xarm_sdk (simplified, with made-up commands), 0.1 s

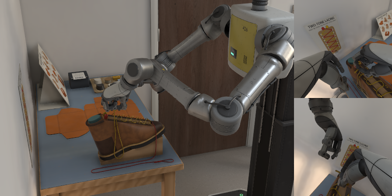R 699 23 256, 46 31 -83, 85 10 51, 0, tips 18 43 122, 19 57 124, 7 48 70, -11 46 63. L 705 88 280, -12 -26 -96, -96 28 4, 5, tips 17 -36 123, 19 -66 124, 7 -47 80, -11 -43 71. Base. Camera 941 1406 935, -24 -88 -41, -96 27 -2
right.set_servo_cartesian([699.0, 23.1, 256.1, 148.5, -12.6, 104.0])
right.set_gripper_position(0)
right.move_thumb(18.3, 42.5, 122.2)
right.move_index(19.5, 56.6, 123.8)
right.move_middle(7.3, 48.3, 69.9)
right.move_ring(-10.9, 45.8, 62.7)
left.set_servo_cartesian([705.0, 87.6, 279.8, 177.3, -16.7, -105.5])
left.set_gripper_position(38)
left.move_thumb(17.2, -35.8, 122.7)
left.move_index(18.8, -66.0, 124.2)
left.move_middle(6.9, -47.3, 80.1)
left.move_ring(-10.9, -43.5, 71.0)
base.move(0.0, 0.0, 0.0)

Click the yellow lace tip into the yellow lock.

right.set_servo_cartesian([701.8, 17.1, 260.5, 144.5, -5.1, 108.6])
right.move_thumb(18.4, 46.9, 120.2)
right.move_index(19.5, 53.5, 122.5)
right.move_middle(7.2, 48.4, 70.0)
right.move_ring(-10.9, 45.7, 62.7)
left.set_servo_cartesian([706.5, 90.4, 280.7, 181.9, -15.5, -115.8])
left.set_gripper_position(40)
left.move_thumb(17.3, -35.7, 122.7)
left.move_index(18.8, -65.8, 124.2)
left.move_middle(6.8, -47.5, 79.7)
left.move_ring(-11.0, -43.5, 70.4)
